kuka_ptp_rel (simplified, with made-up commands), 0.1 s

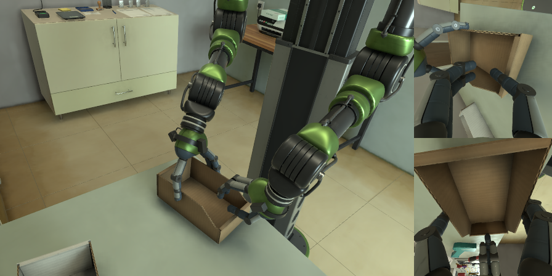R joints -28 -11 93 -15 -42 -137, 417 -28 71, 1 24 -97, -100 5 0, 119, tips 0 -65 146, 12 71 146, -12 71 146. L joints -3 -4 85 11 -81 -90, 419 78 84, -2 -77 -64, 1 64 -77, 25, tips 0 21 146, 12 -20 147, -12 -20 147. Torso joints 826. Base. Camera 861 321 592, -67 -49 -56, -64 76 9

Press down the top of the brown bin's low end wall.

R: GRIP(104.2)
L: PTP_REL {A1 -0.01, A2 0.16, A3 -0.89, A4 0.20, A5 0.84, A6 -0.24}
L: GRIP(24.4)
